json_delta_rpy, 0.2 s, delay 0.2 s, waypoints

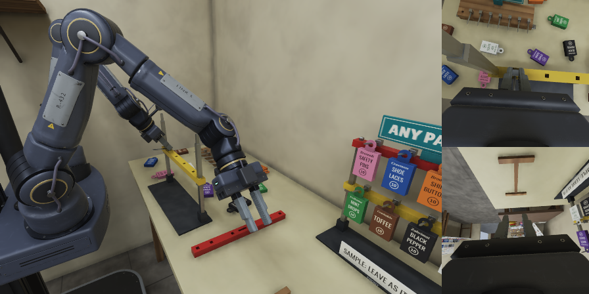R 453 -521 228, 5 -70 -71, 100 6 1, 29. L 437 64 201, 58 3 -81, 6 -100 0, 13. Base. Camera 201 -821 559, 45 81 -38, 87 -49 -2

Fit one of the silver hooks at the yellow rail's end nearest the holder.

{"right": {"position": {"x": 0.7, "y": 0.0, "z": -0.3}, "rotation": {"roll": -0.1, "pitch": 0.0, "yaw": 0.0}}, "left": {"position": {"x": -0.1, "y": 0.1, "z": -0.8}, "rotation": {"roll": 0.1, "pitch": 0.5, "yaw": -0.3}, "grip": 0.25}, "base": {"forward": -0.3, "left": 0.0, "turn_left": 0.0}}
